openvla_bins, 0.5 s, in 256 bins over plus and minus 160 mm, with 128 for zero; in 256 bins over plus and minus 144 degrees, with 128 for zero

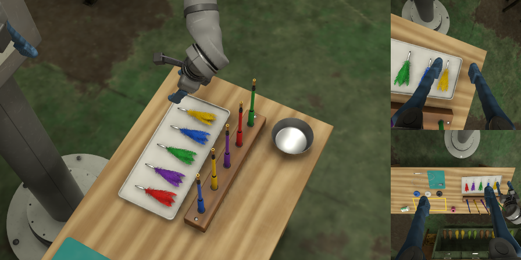R -324 -84 923, 5 49 87, 33 -83 45, 124. L -41 -117 1404, -27 18 95, 34 -90 27, 61. Camera 1292, -5 -49 -87

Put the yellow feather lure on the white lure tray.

128 128 128 128 128 128 255 127 121 116 128 128 128 124
